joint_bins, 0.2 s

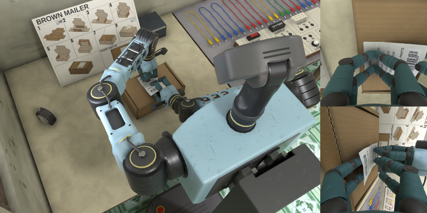R joints 30 24 -82 116 -29 -85 81, 450 -8 112, 90 5 -44, 44 2 90, 30, tips 18 -27 130, 19 19 130, -19 19 130, -19 -26 130. L joints 73 5 -85 61 73 -84 59, 528 -3 91, 1 -1 -100, -100 -6 -1, 0, tips 18 5 130, 19 -5 130, -19 -4 130, -19 7 130. Torso joints 758. Base. Camera -136 338 1098, 43 -27 -86, -48 -88 3

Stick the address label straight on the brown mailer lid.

128 128 128 128 128 128 128 0 128 137 125 128 118 123 128 118 123 128 140 123 128 128 128 128 128 128 128 1 128 128 128 128 129 128 128 128 128 128 127 128 128 128 128 128
